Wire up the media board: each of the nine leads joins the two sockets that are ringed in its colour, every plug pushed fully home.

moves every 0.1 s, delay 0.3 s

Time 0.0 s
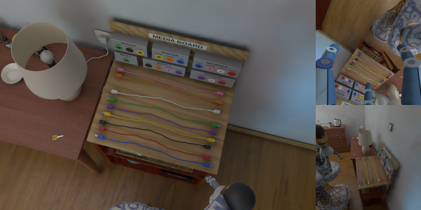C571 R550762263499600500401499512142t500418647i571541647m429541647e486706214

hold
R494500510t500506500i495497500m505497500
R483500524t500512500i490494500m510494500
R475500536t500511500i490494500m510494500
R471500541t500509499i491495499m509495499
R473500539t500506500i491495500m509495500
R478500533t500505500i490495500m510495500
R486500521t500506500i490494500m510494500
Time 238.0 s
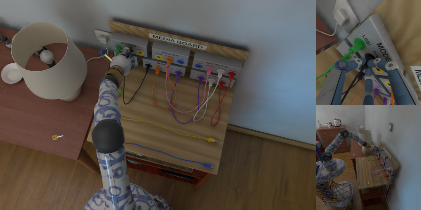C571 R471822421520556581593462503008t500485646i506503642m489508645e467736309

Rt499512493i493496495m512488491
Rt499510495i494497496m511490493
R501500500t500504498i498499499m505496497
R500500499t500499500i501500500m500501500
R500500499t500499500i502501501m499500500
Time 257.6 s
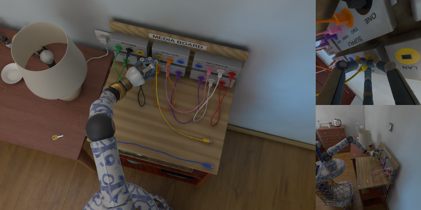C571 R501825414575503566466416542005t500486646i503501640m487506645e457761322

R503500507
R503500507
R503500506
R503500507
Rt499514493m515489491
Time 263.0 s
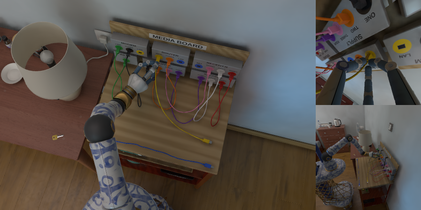C571 R499825410562500578460414531011t500485647i508505644m486508646e457755320

R488500486i502501501
R493500490
hold
hold
hold
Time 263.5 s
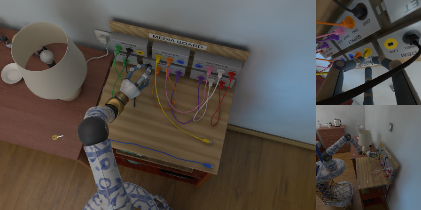C571 R492825403562500578460414531023t500480647i516509646m483510647e453753317

R500480497500501501500
R500461494501502501500
R503457488505504503500
R507466484508507505500
R514479480513512507500
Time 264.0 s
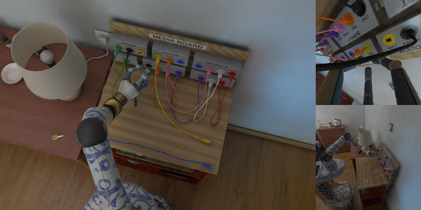C571 R491819402563500578461414532023t500480647i517510647m483510647e452750315

R521491476516515509500
R526500476518517511500
R528505477518517511500
R529507478518517511500
R529508478518517511500
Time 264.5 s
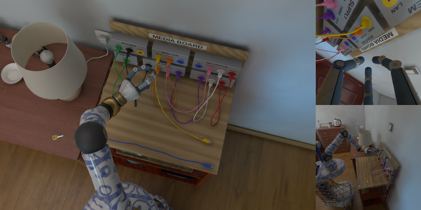C571 R498807391576494564477404519023t500480647i517510647m483510647e454740310

R529508478518517512500
R530508478518517512500
R530508478517517512500
R529509477517517512500
R528508477517516512500
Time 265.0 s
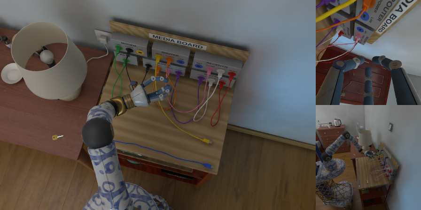C571 R514811378593496536500401489023t500480647i517510647m483510647e458744313

R528507477517516513500
R528505476517516513500
R528505475517517513500
R527503475517517513500
R527503476517516514500
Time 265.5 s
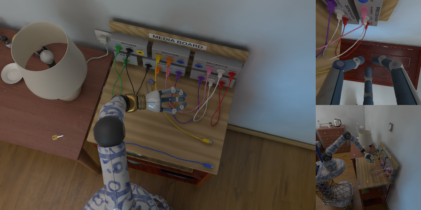C571 R528815367599509510512409460023t500480647i517510647m483510647e467743314

R528502476516515514500
R529502476516516513500
R529503477517516513500
R528506478517516514500
R526510479515515513500
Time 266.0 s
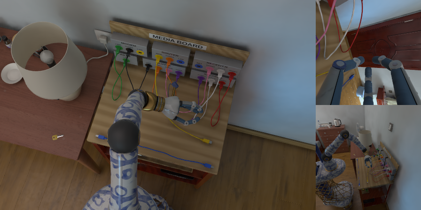C571 R543818353593534488516430430023t500480647i517510647m483510647e479735309

R522516482513513511500
R515525488509509508500
R509533493505505505500
R503539497503502502500
R500542499
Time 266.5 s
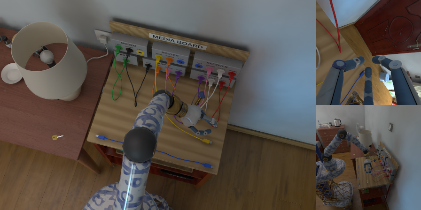C571 R557825341576560476505458409023t500480647i517510647m483510647e491729302

R499542500
R500539500
R500531500
R499523500
R500512500
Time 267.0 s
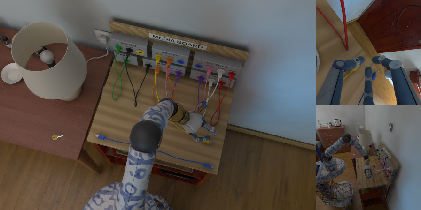C571 R558846340574563476503461408023t500480647i517510647m483510647e495739310

hold
hold
hold
hold
hold
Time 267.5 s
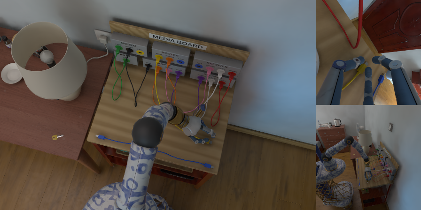C571 R559854340574563476503461408023t500480647i517510647m483510647e495746315

R494503495
R489507491499501500500
R491509492
R496510495
R500510497
R501509499
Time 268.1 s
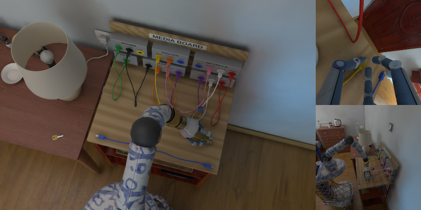C571 R556856337574563475503461408023t500480647i517510647m483510647e494746315

R501507500
R500505500
hold
hold
Rt500502500i497499500m502499500
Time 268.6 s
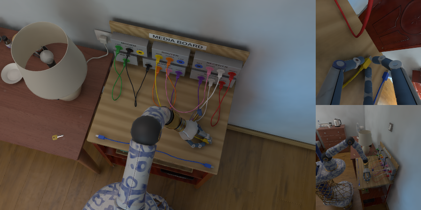C571 R556861336574563475503461408023t500480647i517510647m483510647e494749317

Rt500504500i496498500m504498500
R500501500t500504500m504498500
Rt500503499i496497498m504498498
Rt500507497i490494495m510494495
Rt500511494i485491491m515490491
Rt500508496i491495495m510493494
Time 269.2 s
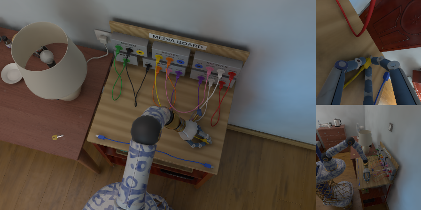C571 R555861336574563475503461408016t500484646i513508647m486509647e494750317

Rt500506497i499499499m506493496
R500501500t500507497i499499499m508492495
Rm508491495
R500500500
hold
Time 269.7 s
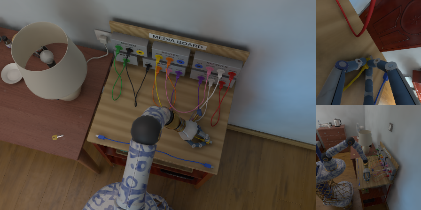C571 R555861336574563475503461408007t500486645i505503642m488509645e494750317

hold
R500490500
R500479500i499499500m508490495
R500467499
R500459500
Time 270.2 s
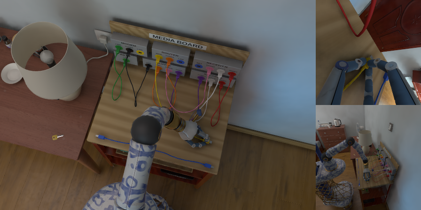C571 R555861336574563475503461408007t500486645i505503642m488508646e494750318

R500454500m507489494
R500453500t500509496i497499499m509488493
R498453502500499499500t500510495i496498498m510487492
R495456505500497499500t500512494i495497497m512487491
R486463511500492498500m512487490
